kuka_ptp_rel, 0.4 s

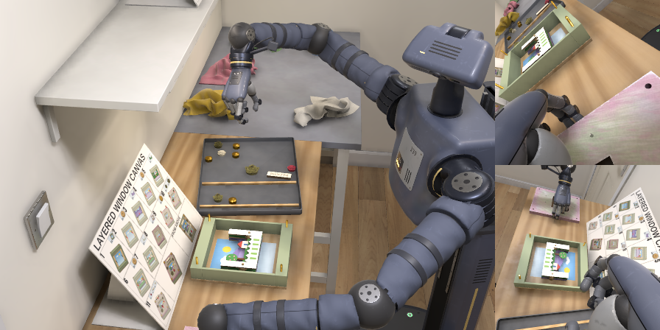R joints 111 60 -90 94 123 -83 -10, 482 -241 323, -31 5 -95, 58 80 -15, 25, tips 17 19 107, 17 75 108, 7 43 74, -10 40 66, -21 39 59. L joints 71 36 -77 49 115 -85 -99, 592 261 19, -1 0 -100, 28 96 0, 59, tips 15 -8 125, 24 -81 126, 6 -81 125, -10 -40 67, -22 -39 59. Torso joints 658. Base. Camera 653 1139 1165, -9 -81 -59, -99 13 -2

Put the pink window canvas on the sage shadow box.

L: PTP_REL {A1 0.00, A2 0.03, A3 0.00, A4 0.07, A5 -0.01, A6 0.02, A7 0.04}
L: GRIP(39.8)
L: SET_thumb({thumb_x 0.0, thumb_y -14.1, thumb_z -1.2})
L: SET_index({index_x -0.8, index_y 6.9, index_z -0.6})
L: SET_middle({middle_x -0.2, middle_y 6.4, middle_z -0.9})
L: SET_ring({ring_x -0.1, ring_y 0.2, ring_z -2.4})
L: SET_little({little_x 0.8, little_y 0.0, little_z -2.8})
